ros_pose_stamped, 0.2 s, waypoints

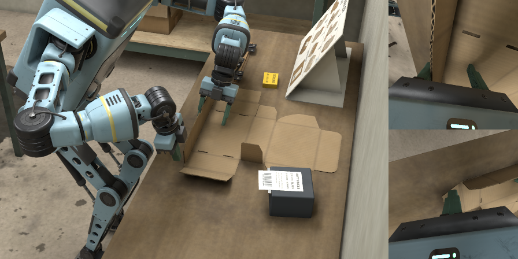R 444 -335 69, 12 23 -97, -8 97 23, 0. L 459 -65 22, -13 -27 -95, 99 7 -16, 70. Base. Camera 919 -1526 1119, -27 75 -60, 94 34 0
right_pose: {position: {x: 0.4440, y: -0.3346, z: 0.0694}, orientation: {x: -0.033, y: 0.991, z: 0.116, w: 0.062}}
right_gripper: {position: 0.0000}
left_pose: {position: {x: 0.4594, y: -0.0652, z: 0.0224}, orientation: {x: 0.666, y: 0.730, z: -0.147, w: 0.044}}
left_gripper: {position: 0.0701}
base: {forward: 0.0000, left: 0.0000, turn_left: 0.000}

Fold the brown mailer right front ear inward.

right_pose: {position: {x: 0.4110, y: -0.3068, z: 0.0534}, orientation: {x: -0.035, y: 0.989, z: 0.123, w: 0.074}}
left_pose: {position: {x: 0.4567, y: -0.0658, z: 0.0065}, orientation: {x: 0.664, y: 0.729, z: -0.161, w: 0.027}}
left_gripper: {position: 0.0705}
